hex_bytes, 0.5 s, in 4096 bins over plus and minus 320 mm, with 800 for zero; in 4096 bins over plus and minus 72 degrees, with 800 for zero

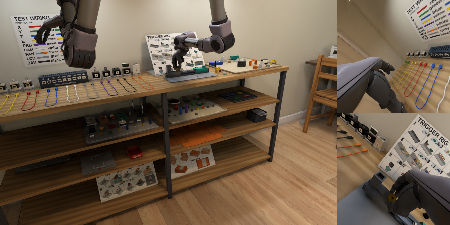R 44 324 1491, -1 100 -1, -49 1 87, 20, tips 14 30 124, 22 66 125, 5 65 125, -11 40 64, -27 38 58. L -537 96 1089, -25 97 -4, 97 25 -6, 96, tips 15 12 123, 26 -105 124, 5 -106 125, -16 -106 122, -40 -102 103. Base. Camera 1236, -2 39 92, 100 5 0

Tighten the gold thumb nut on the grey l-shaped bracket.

8048088057F7804DDFF508078128008007F27FE8007F17FF7FF8047E48008007EF800800800800800800000800800800800800800800800800800800800800800800800800800
